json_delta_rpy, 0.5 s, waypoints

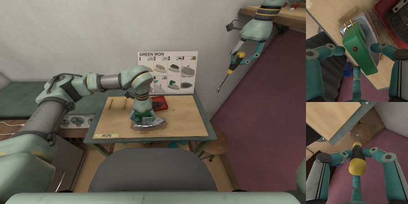R 559 -388 335, 0 0 -100, 34 -94 0, 25, tips 0 -19 145, 19 10 145, -19 10 146. L 406 45 103, -4 0 -100, 100 -2 -4, 57, tips 0 40 143, 30 -18 137, -30 -18 137. Base. Camera 106 -2 558, 67 0 -75, 0 -100 0

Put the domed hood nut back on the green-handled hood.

{"right": {"position": {"x": -0.1, "y": 0.1, "z": 0.4}, "grip": 0.07, "thumb": {"thumb_x": 1.0, "thumb_y": 21.3, "thumb_z": -11.2}, "index": {"index_x": -38.9, "index_y": -17.8, "index_z": -30.8}, "middle": {"middle_x": 36.1, "middle_y": -16.8, "middle_z": -26.0}}, "left": {"position": {"x": 8.7, "y": -14.4, "z": 36.8}, "rotation": {"roll": 0.1, "pitch": 0.0, "yaw": -6.4}, "grip": 0.26, "thumb": {"thumb_x": 0.0, "thumb_y": -15.0, "thumb_z": -10.7}, "index": {"index_x": -9.3, "index_y": 5.9, "index_z": -4.7}, "middle": {"middle_x": 9.7, "middle_y": 6.1, "middle_z": -4.7}}, "base": {"forward": 0.1, "left": -0.2, "turn_left": 0.0}}
